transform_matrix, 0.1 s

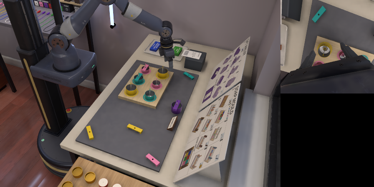R 609 208 128, 12 9 -99, 57 -82 0, 86. Base. Camera 915 -949 971, -29 69 -67, 92 38 0
matrix: 0.816 0.566 0.121 0.609 0.559 -0.825 0.085 0.208 0.148 -0.002 -0.989 0.128; gripper: 0.086
base: 0.000 0.000 0.000

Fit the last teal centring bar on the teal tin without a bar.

matrix: 0.720 0.681 0.133 0.644 0.670 -0.732 0.125 0.231 0.183 -0.001 -0.983 0.120
